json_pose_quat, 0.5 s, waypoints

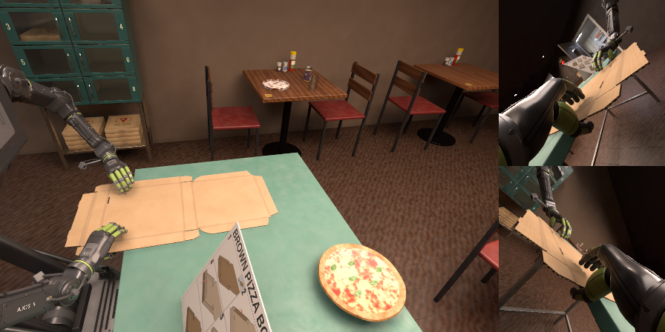R 334 -126 2, 36 60 -71, 19 70 69, 53, tips 15 13 124, 21 80 125, 4 81 126, -12 81 122, -28 83 109. L 331 135 0, 38 -58 -72, -21 70 -68, 53, tips 15 -13 124, 21 -80 125, 4 -81 125, -12 -81 122, -28 -83 109. Base. Camera 598 -790 742, 21 79 -58, 97 -22 4
{"right": {"position": [0.334, -0.126, 0.002], "rotation": [0.137, 0.155, 0.913, 0.352], "gripper": 0.053, "thumb": [0.015, 0.013, 0.124], "index": [0.021, 0.080, 0.125], "middle": [0.004, 0.081, 0.126], "ring": [-0.012, 0.081, 0.122], "little": [-0.028, 0.083, 0.109]}, "left": {"position": [0.331, 0.135, 0.000], "rotation": [0.142, -0.171, 0.912, -0.345], "gripper": 0.053, "thumb": [0.015, -0.013, 0.124], "index": [0.021, -0.080, 0.125], "middle": [0.004, -0.081, 0.125], "ring": [-0.012, -0.081, 0.122], "little": [-0.028, -0.083, 0.109]}, "base": [0.000, 0.000, 0.000]}

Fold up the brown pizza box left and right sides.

{"right": {"position": [0.339, -0.118, 0.005], "rotation": [0.109, 0.177, 0.959, 0.195], "gripper": 0.052, "thumb": [0.015, 0.013, 0.125], "index": [0.021, 0.080, 0.126], "middle": [0.004, 0.080, 0.126], "ring": [-0.012, 0.077, 0.122], "little": [-0.028, 0.079, 0.109]}, "left": {"position": [0.335, 0.124, 0.003], "rotation": [0.119, -0.194, 0.955, -0.189], "gripper": 0.050, "thumb": [0.015, -0.015, 0.124], "index": [0.021, -0.081, 0.125], "middle": [0.003, -0.080, 0.125], "ring": [-0.012, -0.075, 0.122], "little": [-0.028, -0.078, 0.109]}}
